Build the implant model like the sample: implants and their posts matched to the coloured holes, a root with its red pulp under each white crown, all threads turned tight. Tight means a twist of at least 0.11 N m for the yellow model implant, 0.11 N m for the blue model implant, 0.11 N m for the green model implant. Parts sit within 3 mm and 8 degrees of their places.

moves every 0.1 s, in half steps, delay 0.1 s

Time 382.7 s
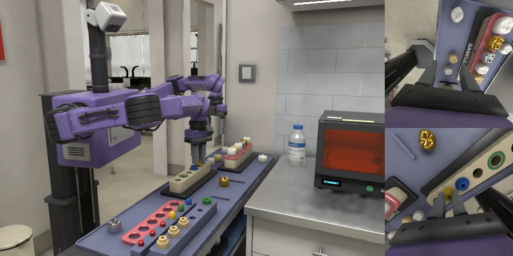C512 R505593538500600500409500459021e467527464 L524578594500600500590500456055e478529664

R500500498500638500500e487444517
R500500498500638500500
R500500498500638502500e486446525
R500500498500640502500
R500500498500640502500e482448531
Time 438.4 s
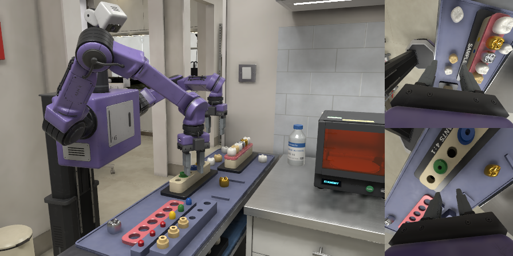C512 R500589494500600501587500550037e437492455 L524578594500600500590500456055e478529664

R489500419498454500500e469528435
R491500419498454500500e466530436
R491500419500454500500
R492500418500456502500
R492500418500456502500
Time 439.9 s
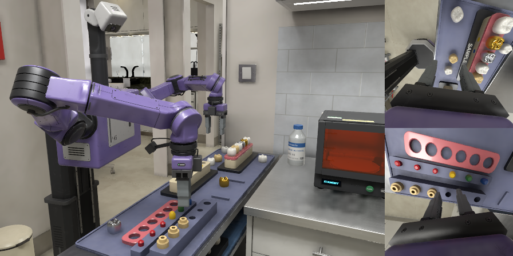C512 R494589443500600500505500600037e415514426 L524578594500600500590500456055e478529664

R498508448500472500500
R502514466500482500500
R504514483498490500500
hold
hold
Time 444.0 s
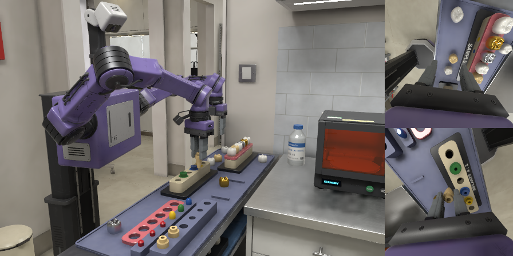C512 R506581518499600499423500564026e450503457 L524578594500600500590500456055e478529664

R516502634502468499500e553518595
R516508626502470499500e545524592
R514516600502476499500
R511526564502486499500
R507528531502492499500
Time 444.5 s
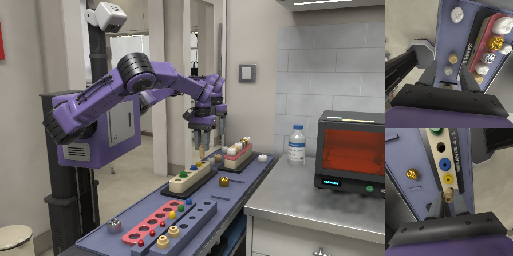C512 R509583546500600499411500545026e462507479 L524578594500600500590500456055e478529664

hold
hold
R500502500500500500500
hold
hold
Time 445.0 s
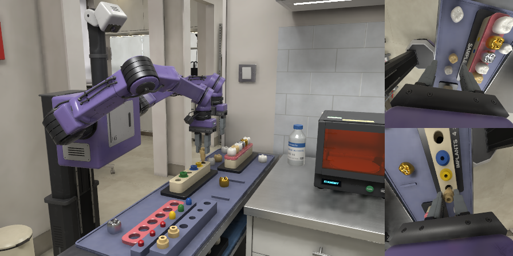C512 R509586547500600500410500544026e463508480 L524578594500600500590500456055e478529664

hold
hold
R500502498
R500508498
R500522498
R500534500
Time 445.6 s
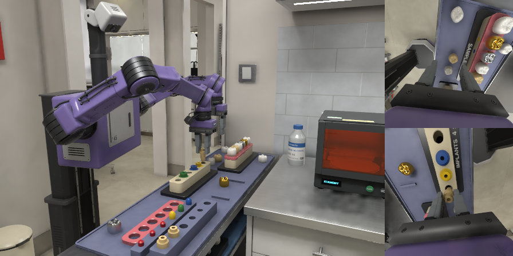C512 R510587547500600500410500544026e463509480 L524578594500600500590500456055e478529664

R500540500
R500540500
R498534500
R498524500e509514498
R498514500
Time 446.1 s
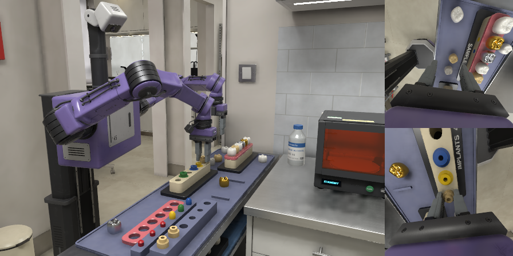C512 R510594547500600500410500544026e465511481 L524578594500600500590500456055e478529664

hold
hold
hold
R500500500500500500510
hold
hold
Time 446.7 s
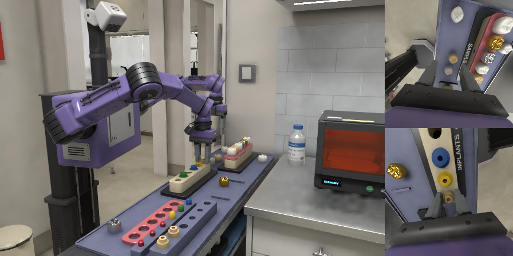C512 R509596547500600500410500544036e466513481 L524578594500600500590500456055e478528664

hold
R500488500
R500466500
R497450479
R491450444
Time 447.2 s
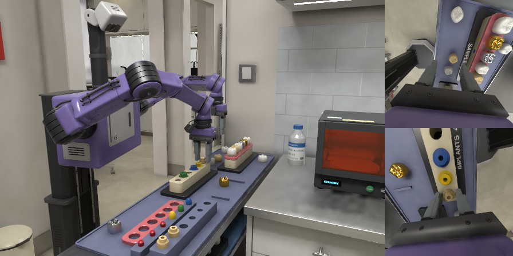C512 R510592547500600500410500544036e465512481 L524578594500600500590500456055e478528664

R484464407e465476417
R478482379e459486399
R477496367e453494391
R476502364e446500392
R478502365e441506397
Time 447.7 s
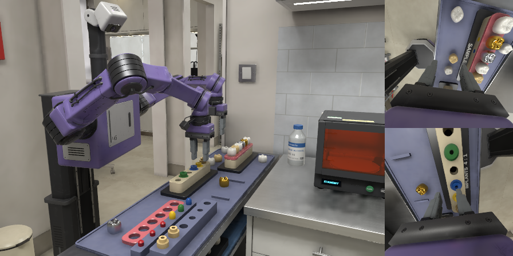C512 R506587525501600501410500544036e457507464 L524578594500600500590500456055e478529664

R476502364e436510400
R476502364e431516405
R476502362e427520412
R476502362e424526417
R476502362e420530424
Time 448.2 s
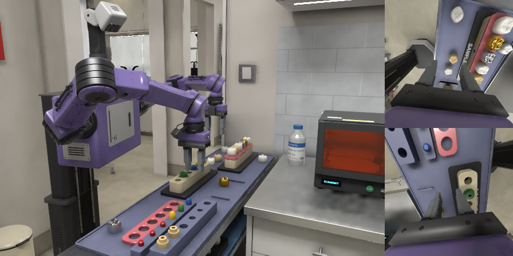C512 R500587493501600501410500544036e440511439 L524578594500600500590500456055e478529664

R476502362e418534430
R476502362e418538439
R476502362e421542445
R476502362
R476502362
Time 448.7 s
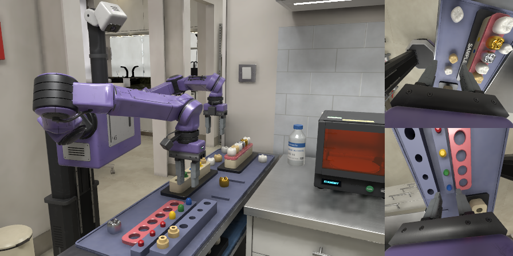C512 R495587464500600501410500544036e422519425 L524578594500600500590500456055e478528664

R476504362
R478504363
R478502363e446546478
R477502367
R478504373
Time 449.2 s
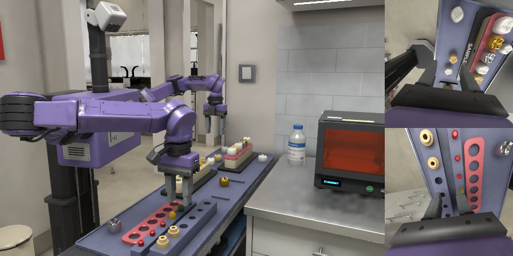C512 R490587435500600501410500544036e408528419 L524578594500600500590500456055e478529664

R484510399
R493520436
R501524471
R502518490
hold
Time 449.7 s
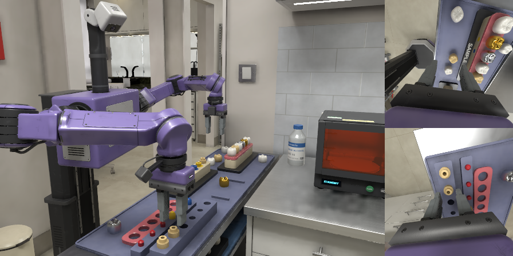C512 R489591421500600501410500544036e405532418 L524578594500600500590500456055e478528664

hold
hold
hold
hold
R500518500
R500536500
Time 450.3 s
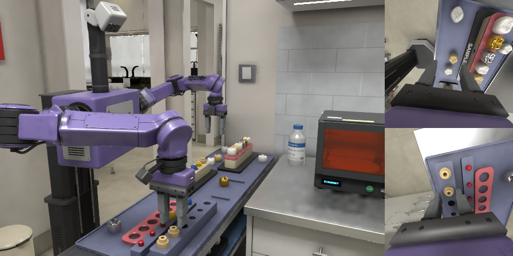C512 R489591421500600500410500544036e405532418 L524578594500600500590500456055e478528664

R498544500
R500536500
R500522500
hold
hold
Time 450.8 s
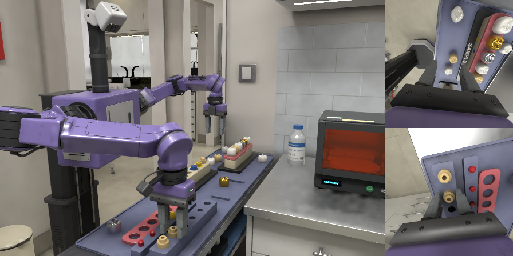C512 R489598421500600500410500544036e405533418 L524578594500600500590500456055e478528664

hold
R498500500500500500464
hold
hold
hold
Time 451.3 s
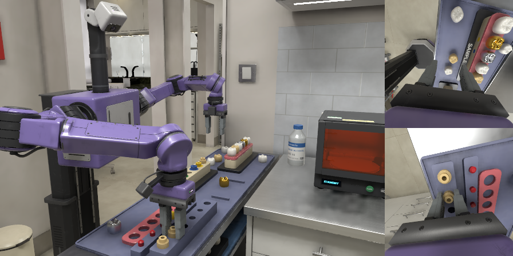C512 R489599421500600500410500544026e405533418 L524578594500600500590500456055e478528664

R500492500
R500478500
R500458500
R500444502
R501440521
R505446553
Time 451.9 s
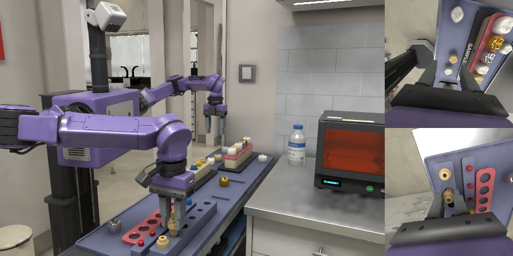C512 R489590422500600500410500544026e405531418 L524578594500600500590500456055e478528664

R507460588
R509474613e527472509
R508484626e534468513
R509490632e540468514
R509492632
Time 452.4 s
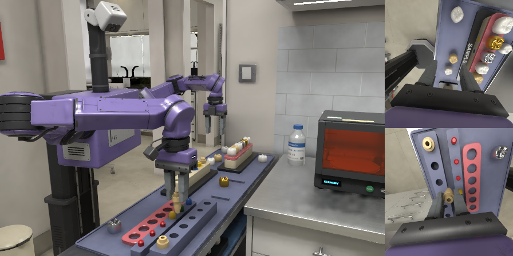C512 R490584442500600499410500544026e409526420 L524578594500600500590500456055e478528664

R510492632
R510492632
R510492632e565452539
R509492632e568456544
R509492632e570458550
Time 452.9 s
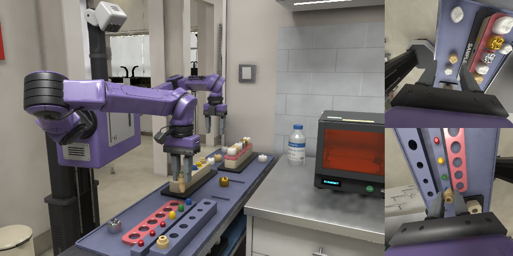C512 R493583470500600499410500544026e421516426 L524578594500600500590500456055e478528664

R510492632e572458559
R510490634e572460567
R510492634e572462574
R510494634e571468579
R509500628e569474581
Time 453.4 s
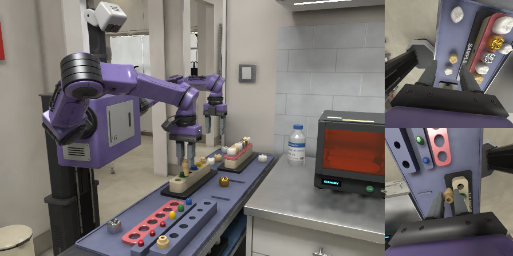C512 R495581499500600499410500544026e436507439 L524578594500600500590500456055e478529664

R510508618e563484579
R508516593e550494564
R506526559e537504542
R503526530e522508520
R502518509
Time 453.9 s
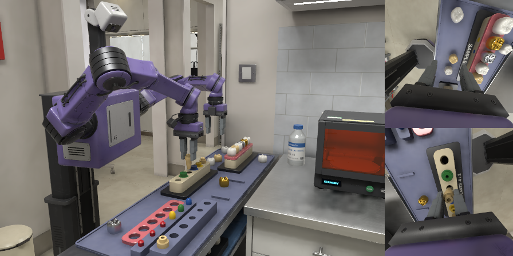C512 R496584519500600499410500544026e449503454 L524578594500600500590500456055e478528664

hold
R500502500
hold
hold
hold
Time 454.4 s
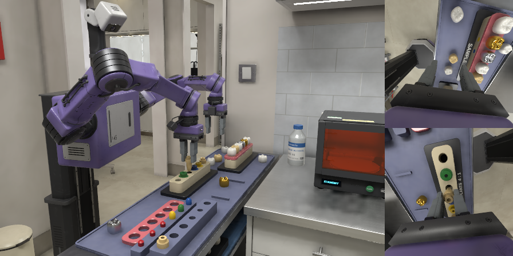C512 R496586520500600500410500544026e450504455 L524578594500600500590500456055e478528664

hold
R498504500
R498508500
R498522500
R498534500
R500542498
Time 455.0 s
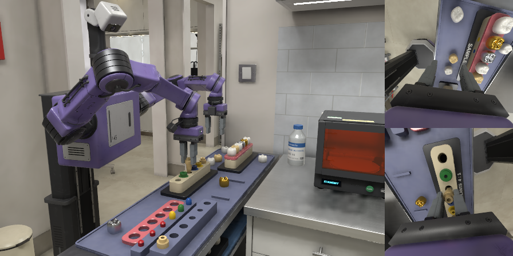C512 R496589520500600500410500544026e451505455 L524578594500600500590500456055e478528664

R500540500
R500534498
R500524500
hold
hold
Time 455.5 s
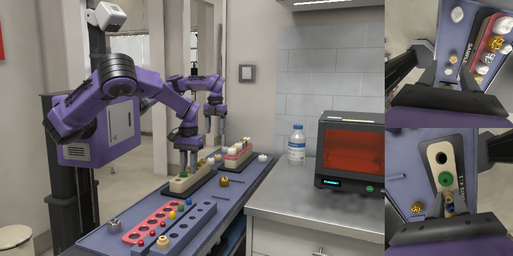C512 R496595520500600500410500544026e453507456 L524578594500600500590500456055e478528664

R500502500
hold
hold
R500500500
hold
hold
hold
R500500500500500500510
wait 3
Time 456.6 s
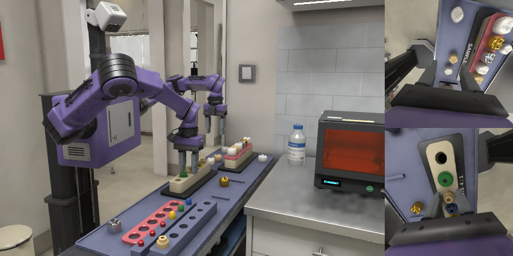C512 R496595520500600500410500544036e453507456 L524578594500600500590500456055e478528664

R500492500
R500470500
R499454487
R493450455
R487462419e446498437
R486480389e436512418
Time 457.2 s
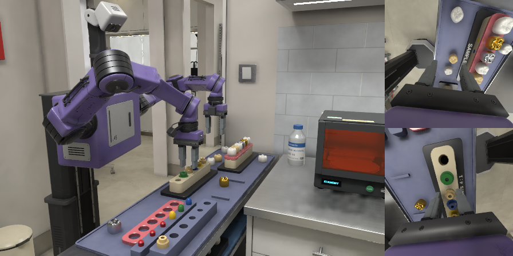C512 R496588516500600500410500544036e447504451 L524578594500600500590500456055e478528664

R484494372e430522415
R485500369e426528418
R483502368e420532423
R483502370e419538428
R483502368e419542437
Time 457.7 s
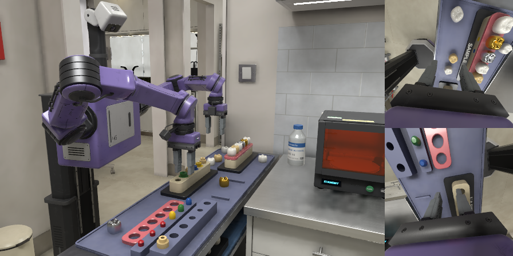C512 R492587489500600501410500544036e430510433 L524578594500600500590500456055e478528664

R483502368e419546443
R484502366e421548452
R484502366e426550459
R483502368e430550466
R483502368e435550472
